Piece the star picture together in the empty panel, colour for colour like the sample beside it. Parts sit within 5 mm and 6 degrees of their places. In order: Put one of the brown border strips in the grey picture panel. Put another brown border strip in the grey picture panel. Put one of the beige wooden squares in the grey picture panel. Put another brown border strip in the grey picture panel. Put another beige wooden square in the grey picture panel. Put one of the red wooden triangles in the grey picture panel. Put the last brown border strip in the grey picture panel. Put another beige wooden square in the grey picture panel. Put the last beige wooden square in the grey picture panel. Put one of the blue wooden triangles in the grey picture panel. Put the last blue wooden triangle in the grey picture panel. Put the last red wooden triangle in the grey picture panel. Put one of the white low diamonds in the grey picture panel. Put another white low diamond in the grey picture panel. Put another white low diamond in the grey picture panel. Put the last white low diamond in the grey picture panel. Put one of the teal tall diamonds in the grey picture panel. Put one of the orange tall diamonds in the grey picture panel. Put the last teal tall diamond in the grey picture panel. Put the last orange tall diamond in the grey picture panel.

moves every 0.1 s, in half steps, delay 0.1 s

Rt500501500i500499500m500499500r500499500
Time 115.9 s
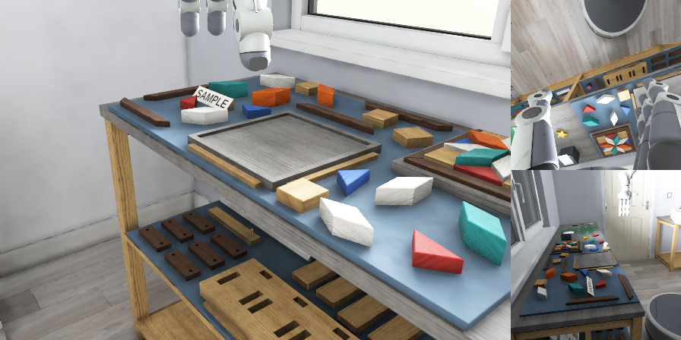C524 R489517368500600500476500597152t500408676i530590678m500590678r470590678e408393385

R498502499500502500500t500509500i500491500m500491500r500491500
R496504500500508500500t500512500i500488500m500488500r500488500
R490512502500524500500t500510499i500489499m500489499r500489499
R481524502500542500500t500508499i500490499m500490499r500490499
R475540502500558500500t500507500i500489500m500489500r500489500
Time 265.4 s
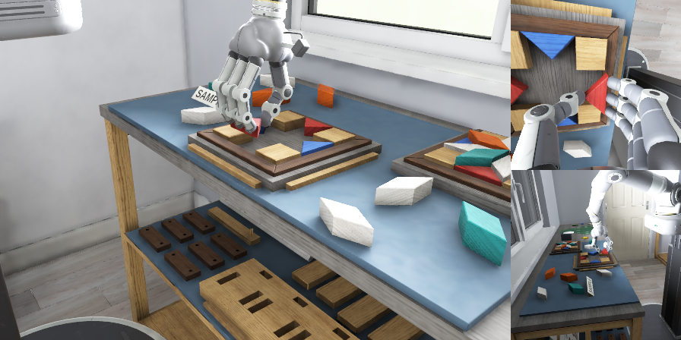C524 R494569460485598488422481441036t500469676i530527678m500528678r470529678e440449521

R500516500498506501500
R500522500
R500524500
R500522500
R500520500
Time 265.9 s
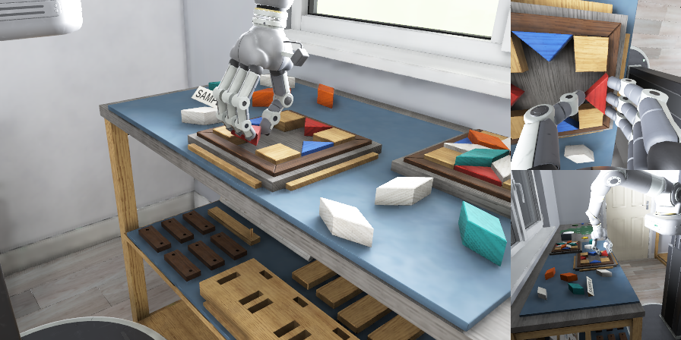C524 R494574460484598488420480443036t500469676i530527678m500528678r470529678e441452522

R499518498
R497514497
R499510498
R497508500
R497506500
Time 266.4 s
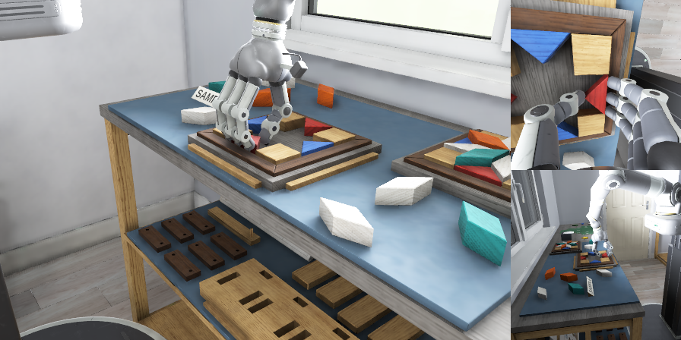C524 R493579460484598488420480443036t500469676i530527678m500528678r470529678e443455522

hold
hold
R499502498t500507498i500496499m500496499r500496499
Rt500501500i500499500m500499500r500499500
R497502497t500499500i500502500m500502500r500502500
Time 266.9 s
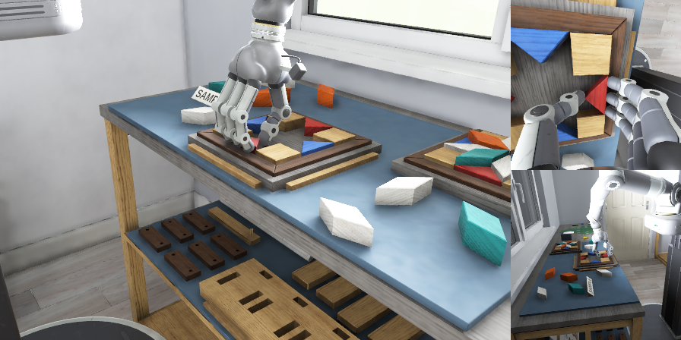C524 R493579460484598488420480443036t500468676i530527678m500528678r470529678e443456522

Rt500498500i500503500m500503500r500503500
Rt500497500i500505500m500504500r500504500
Rt500496500i500508500m500505500r500506500
Ri500508500r500506500
Ri500505500m500503500r500503500
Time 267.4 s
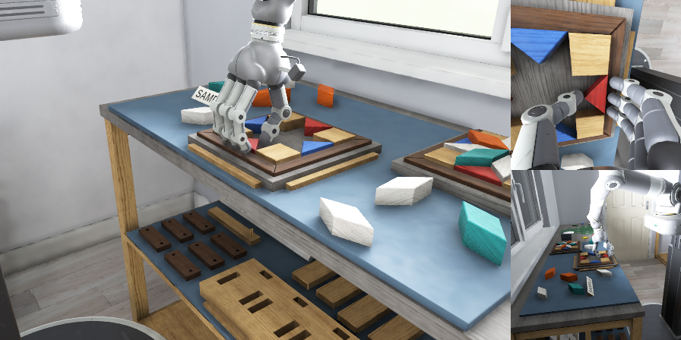C524 R493579459484598488420480443045t500464676i530534678m500533678r470534678e443456522

R500498500i500501500r500499500
R500490500i500499500r500499500
R500480500r500499500
R500464500
R500452500
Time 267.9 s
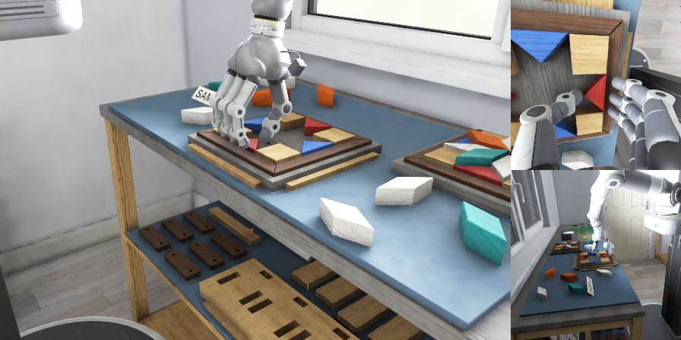C524 R493576459484598488420480443049t500463676i530536678m500535678r470535678e442454522

R499458498
R500474500
hold
R500498500
hold
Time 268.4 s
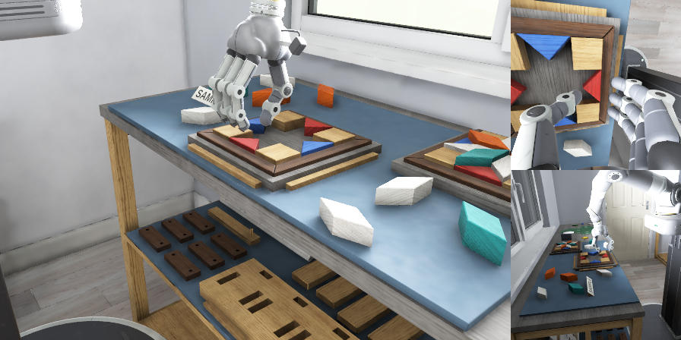C524 R493569459484598488420480443049t500463676i530536678m500535678r470535678e440448521

hold
hold
Rt500492503i500512502m500508503r500512502
Rt500474506i500537503m500526505r500537503
Rt500456503i500570490m500538503r500571490
Rt500454497i500565483m500544497r500566483
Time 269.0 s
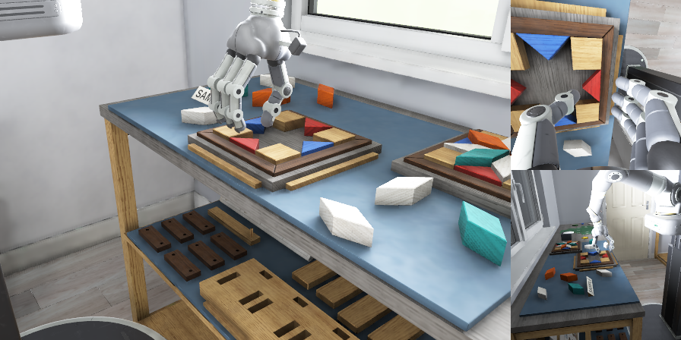C524 R493569459484598488420480443068t500454679i530550681m500545682r470550681e440448521

Rt500470495i500546479m500531495r500547478
Rt500484495i500522486r500522485
Rt500491496i500512491r500512491
Rt500495498i500506495
R500498500t500501499m500497500
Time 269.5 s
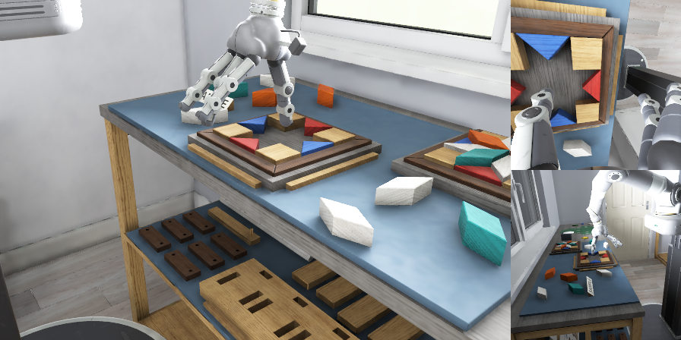C524 R493569459484598488420480443152t500409676i530623658m500590679r470623658e440448521

R500492500t500511500m500489500
R502486499t500511500m500489500e497498500
R509484495500496500500t500510499m500490499
R517484489502492499500t500508499m500490499
R527484480502488499500t500507499m500490499
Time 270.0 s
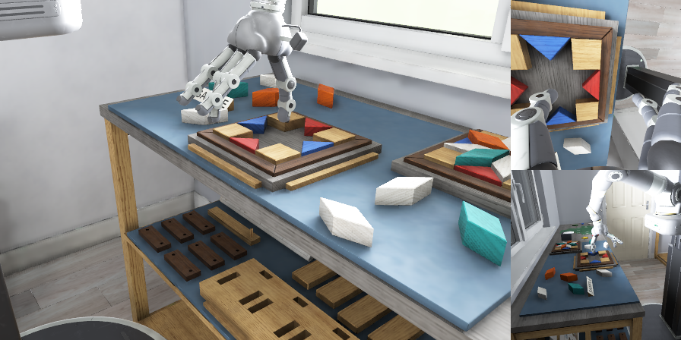C524 R493566459484598487421480442134t500420676i530622659m500577679r470625657e439447521

R537488472503484497500t500506500m500489500
R542490470503482497500t500507500m500488500
R542492470503482497500t500507500m500488500
R542492470503482497500t500508500m500488500
R542492470502482496500t500509500m500488500
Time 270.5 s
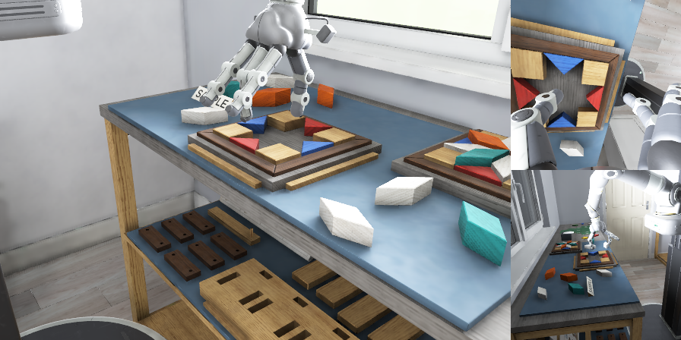C524 R503563452488599488430483430106t500430676i530622659m500559678r470625657e447444515

R542494470502482496500t500509500m500488496
R542496470505482496500t500509500m500488490
R542498470505482496500t500509500m500487483
R542498470503482497500t500510500m500496493
R542498470503482497500t500510500m500496493
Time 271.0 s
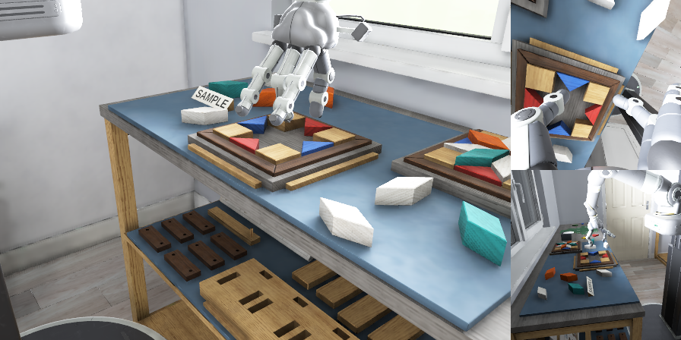C524 R515562443493599490443487419073t500442676i530622659m500538667r470625657e457442506

R542500470503484497500t500511493
R541500468503484497500t500512488m500498496
R541502468505482496500t500512484
R542504470505482496500t500508494m500498499r500499501
R542504470503482497500t500503503i500499500m500493498r500495504
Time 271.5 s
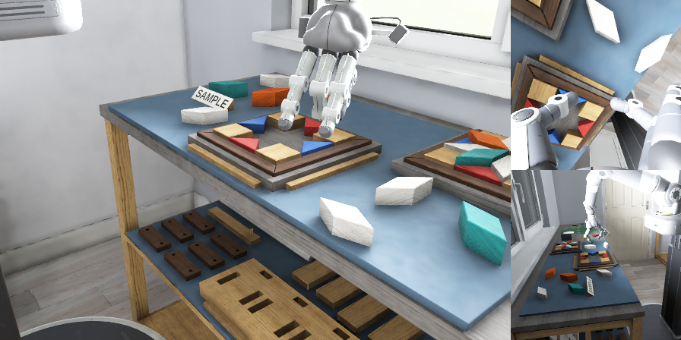C524 R527562435496600492458491410051t500460665i530622659m500534660r470625657e466441496

R542506470503482497500t500498502i500503497m500501500r500500499e532512463
R542508470503482497500t500500494r500502499e532514463
R542508470504482499500t500500494i500505496m500504501e531514459
R542508470504482499500i500505496
R541510468503482497500
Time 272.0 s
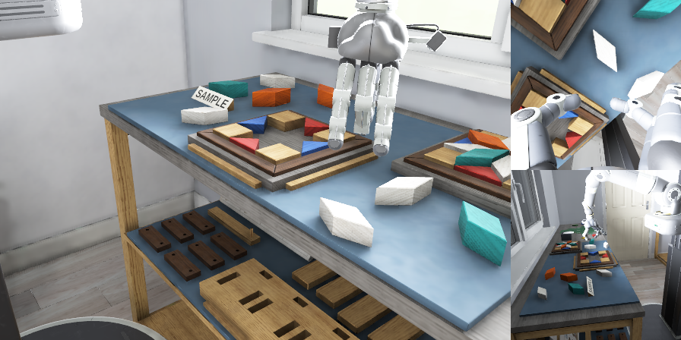C524 R539564427498600495474495403047t500464660i530621660m500534660r470625657e475444485

R542512470505482496500t500500499
R541512471506482498500
R539512472504484499500
R530512477502488499500
R521508485502492499500
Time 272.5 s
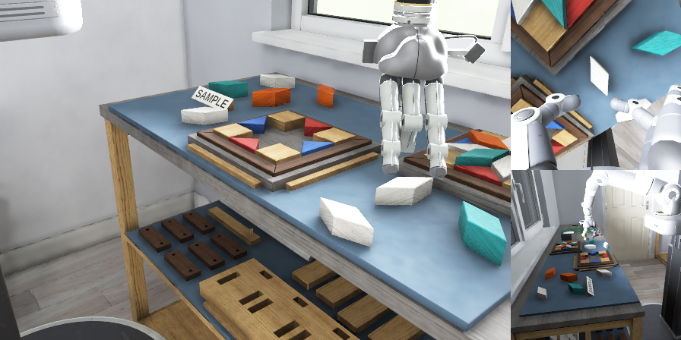C524 R550567419499600499491499400048t500463658i530623658m500534660r470625657e483449472

R512504493502494499500
R506502495
hold
hold
R500500500
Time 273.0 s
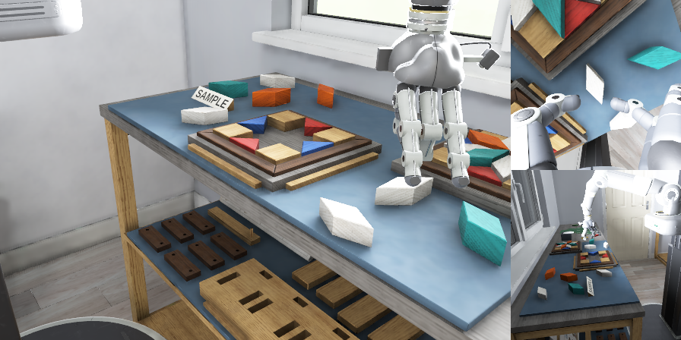C524 R554568416500600500496500400048t500463658i530623658m500534660r470625657e485451468

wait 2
R500506500
R500514500
R500528500
R500540500
R500546500
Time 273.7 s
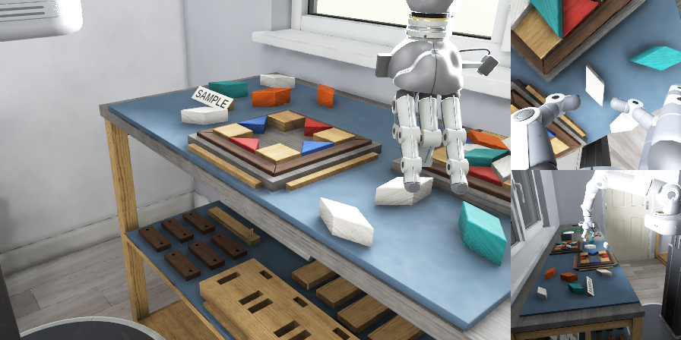C524 R554572416500600500496500400048t500463658i530623658m500534660r470625657e485453468

R500544500
R500536500
R498526501
R498514501
R500508500
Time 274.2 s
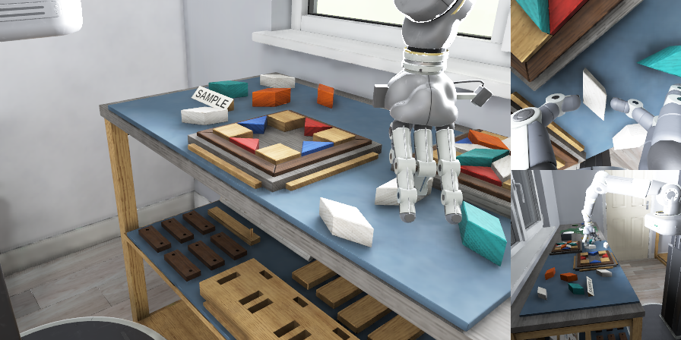C524 R554582416500600500496500400048t500463658i530623658m500534660r470625657e488460467

hold
hold
hold
Rt500504500m500496500
Rm500495500
Rm500495500
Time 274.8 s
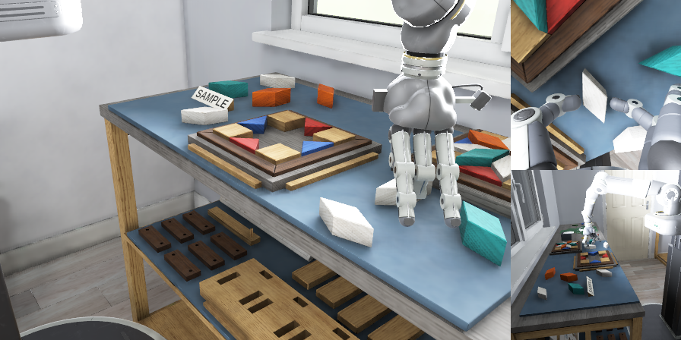C524 R554583416500600500496500400044t500465658i530623658m500533660r470625657e488461466

Rt500505500m500495500
Rt500506500m500495500
Rm500495500
Rt500500499m500499499
Rt500501498i500499501m500496498r500496504
R500500500i500496504r500493506
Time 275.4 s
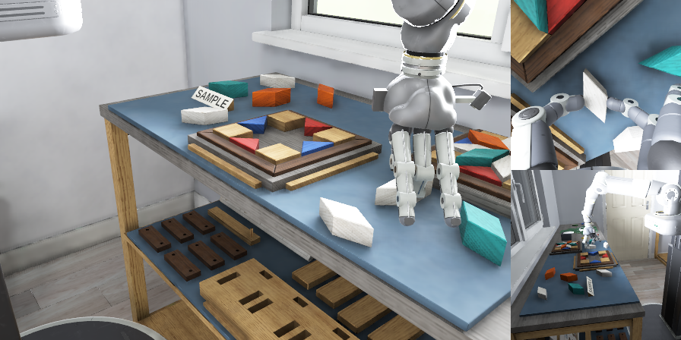C524 R554583416500600500496500400034t500469658i530623658m500527660r470625657e488460466

R500490500t500502499i500494505m500496499r500493506
R498476501i500494505r500493506
R494452505500498500500i500494504r500492506e489470515
R485432513500494500500t500503499i500496503m500496499r500495504
R463430531500486500500i500496502
